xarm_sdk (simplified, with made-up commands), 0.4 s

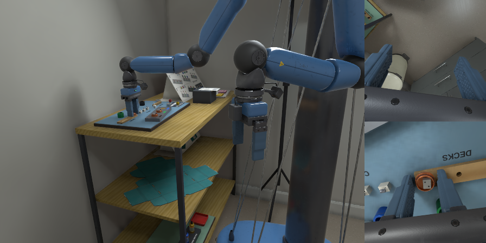R 548 -416 896, 0 -1 -100, 61 79 0, 36. L 288 215 939, 0 0 -100, 0 100 0, 94. Base. Camera 578 749 1200, -21 -93 -30, -97 24 -5
right.set_servo_cartesian([547.5, -416.1, 896.3, -179.8, 0.2, 142.6])
right.set_gripper_position(328)
left.set_servo_cartesian([287.8, 215.4, 938.7, 180.0, 0.0, 180.0])
left.set_gripper_position(850)
base.move(0.0, 0.0, 0.0)

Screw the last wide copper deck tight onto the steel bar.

right.set_servo_cartesian([547.7, -416.1, 897.0, -179.8, 0.2, 142.6])
right.set_gripper_position(3)
left.set_servo_cartesian([287.8, 215.5, 938.6, 180.0, 0.0, 180.0])
